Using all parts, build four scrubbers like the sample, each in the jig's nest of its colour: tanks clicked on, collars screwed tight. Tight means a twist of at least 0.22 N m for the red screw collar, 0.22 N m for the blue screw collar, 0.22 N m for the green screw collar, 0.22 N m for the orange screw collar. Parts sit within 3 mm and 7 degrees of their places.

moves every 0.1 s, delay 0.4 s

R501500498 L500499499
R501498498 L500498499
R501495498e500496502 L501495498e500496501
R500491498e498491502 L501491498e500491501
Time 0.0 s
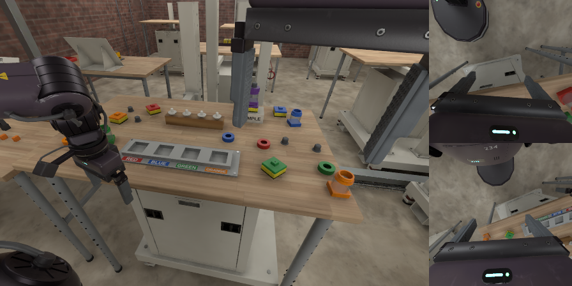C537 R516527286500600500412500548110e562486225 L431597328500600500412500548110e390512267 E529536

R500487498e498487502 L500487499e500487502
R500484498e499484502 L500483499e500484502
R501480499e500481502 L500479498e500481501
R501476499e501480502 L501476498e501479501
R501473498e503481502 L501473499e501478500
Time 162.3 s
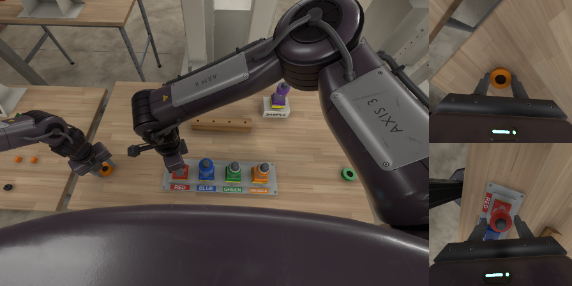C563 R466647307500600500461500592061e530539304 L394672311500600500574500568045e370552260 E502562

hold
hold
hold
hold
R501499498500503501500
R501499498500517501500
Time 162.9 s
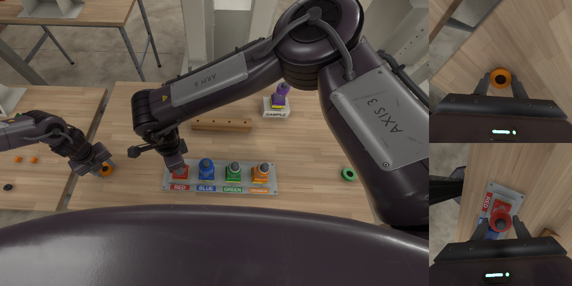C563 R466647307500600500460500592046e529539304 L394672311500600500574500568045e369552260 E502562

R501500498500532500500
R501500498500543500500
R501500498500549500500
R501500499500551500500
R501500499500552500500
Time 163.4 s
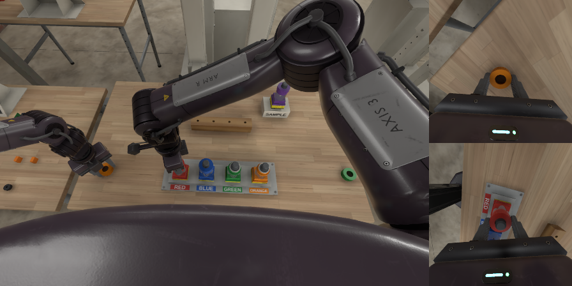C563 R466647307500600500484500599046e531541305 L394672311500600500574500568045e369552260 E502562

R501500498500552500500
R501500498500552500500
R501500499500552500500e501509499
R501500499500552500500e499505499
R501500498500552500500e498501500
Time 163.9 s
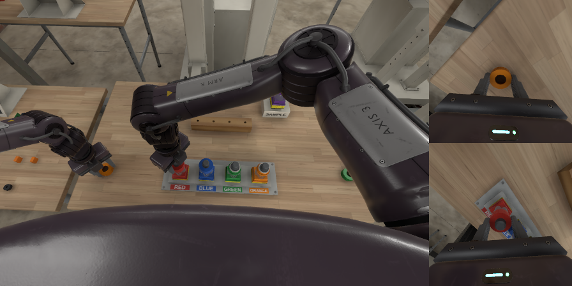C563 R465647307500600500572500570046e534551306 L394672311500600500574500568045e369552260 E502562

R502500498500552500500e498501500
R502500498500552500500e495498500
R501500498500552499500
R501500498500552499500e496503498
R502500498500552500500e497500499
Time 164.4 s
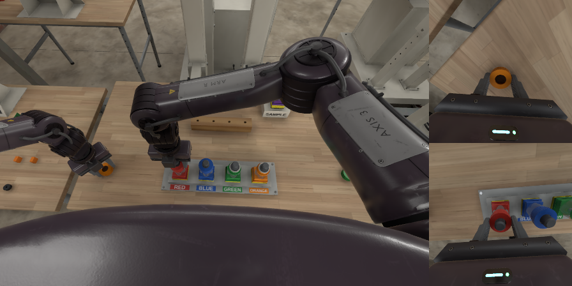C563 R465647307500600500598500478046e535553306 L394671311500600500574500568045e369552260 E502562

R502501498500552500500e497498500
R502500498499552500500e498502500 Le500503500
R501500498499552500500e497502499
R501500498499552500500e496499499
R501500498499552500500e497501499
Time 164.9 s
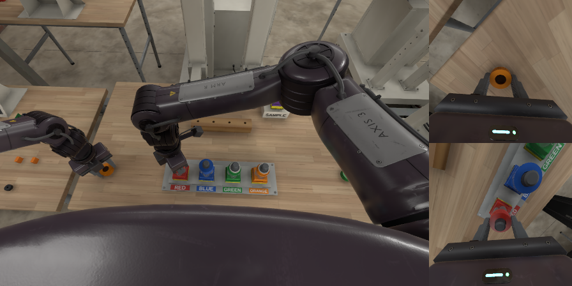C563 R465646307500600501526501403046e535553306 L394671311500600500574500568045e369552260 E502562

R501500498500552500500e498502499
R501500498500552500500e498502500
R501500498499549500500
R501500498499540500500
R501500498499528501500
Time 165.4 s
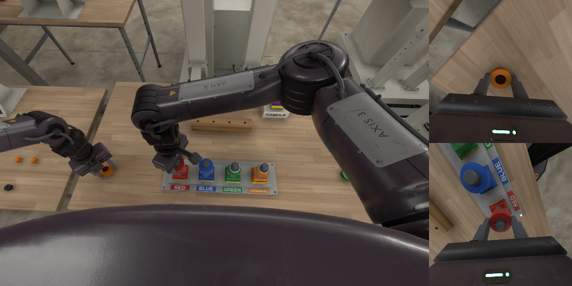C563 R465648307500600501441501419046e535555306 L394673311500600500574500568045e370553261 E502562

R501500498500515501500
hold
hold
R501500499
R501500499499500500515
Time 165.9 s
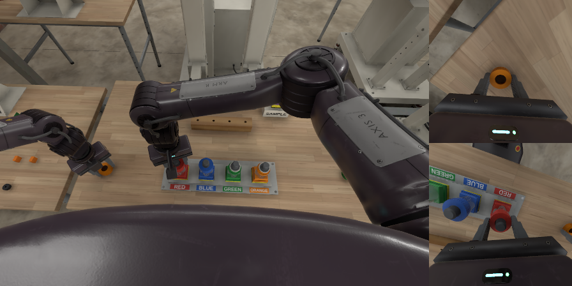C563 R465647307500600500404500471046e536557306 L394671311500600500574500568045e369552260 E502562

hold
hold
hold
hold
hold
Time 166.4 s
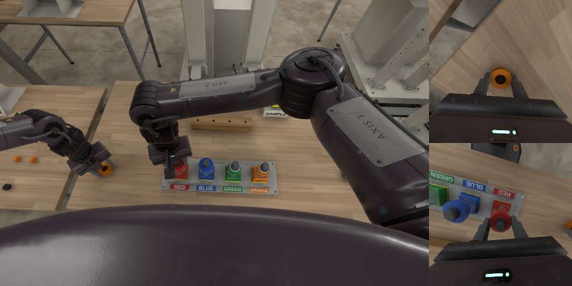C563 R465647307500600500404500471047e536557306 L394671311500600500574500568045e369552260 E502562

R501499499500497500500
R501499499500483500500e497493499
R501499499501466501500
R501500498500455501500
R502500498500449500500e494484500
R501498499500447500500
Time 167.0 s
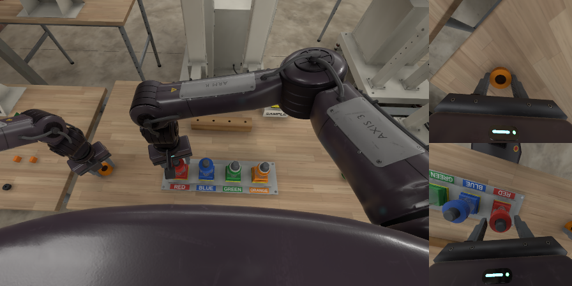C563 R466648307500600499408500461061e535557306 L394671311500600500574500568045e369552260 E502562

R501499499500446500500
R501499499500446500500e491481499
R501499499500446500500
R501499499500446500500
R502499499500446501500
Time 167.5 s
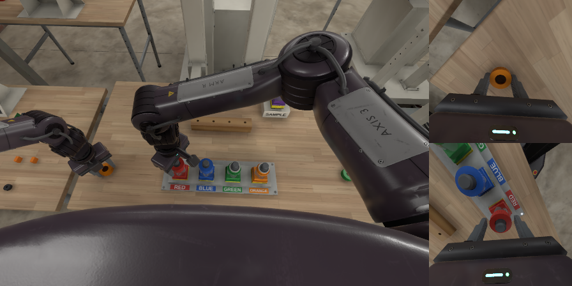C563 R465648307500600500468500405061e533549306 L394672311500600500574500568045e369552260 E502562

R502499499500446501500e496491498
R501499499500446500500e497500499
R501499499500446500500e499503500
R501499499500446500500e497499499
R501499499500446501500e498498499
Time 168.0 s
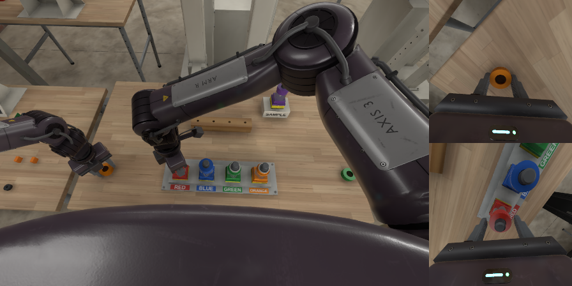C563 R466648307500600500565500424061e530540304 L394672311500600500574500568045e370552261 E502562

R501499499500446501500e500500500
R502499499500446500500e499502500
R501499499500446500500e499501500
R501500499500446500500e499503500
R501500499500446500500e497500499
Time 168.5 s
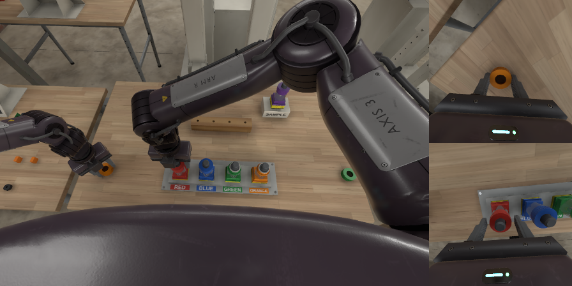C563 R466647307500600500599500517061e530540304 L394671311500600500574500568045e369552260 E502562

R501499499500446501500e498498499
R501499498500447501500e500500500
R501499498500446500500e501504501
R501499499500446500500e499500500
R502500499500447500500e497500499
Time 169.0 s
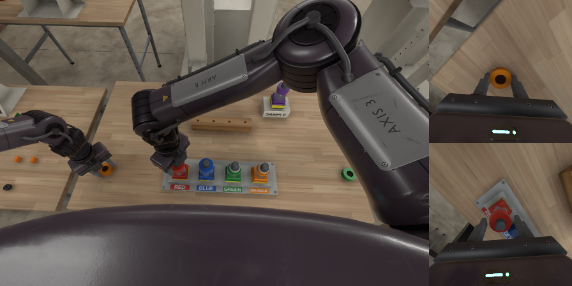C563 R465648307500600500537500593061e529539304 L394672311500600500574500568045e369552260 E502562

R501499499500448500500e497501499
R501499499500458500500e499502500
R501499499500470500500
R501500499500484500500
hold
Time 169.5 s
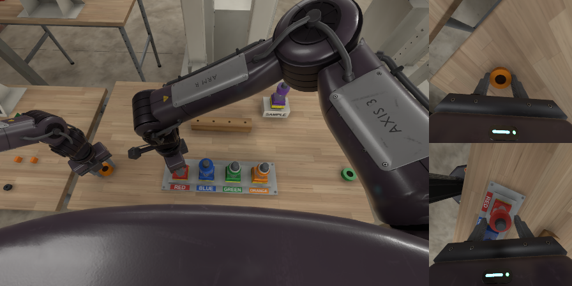C563 R466648307500600500440500580061e530540304 L394672311500600500574500568045e369552260 E502562

hold
R501499498500500501471
hold
R502499499
hold
